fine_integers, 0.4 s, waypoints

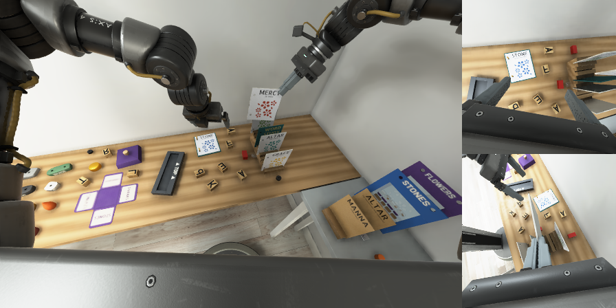R 609 -156 1119, -7 55 -83, 100 6 -5, 2. L 552 86 1017, 43 -12 -89, -13 -99 7, 110. Base. Camera 125 2 1402, 60 2 -80, 3 -100 0
60923,-15603,111921,-18195,-19053,-5057,183,55161,8592,101725,29564,-1735,6868,11000,0,0,0

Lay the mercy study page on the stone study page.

58661,-9406,110390,-19455,-14291,-2369,131,51788,6022,106675,28026,-4653,9679,11000,-16,0,-1
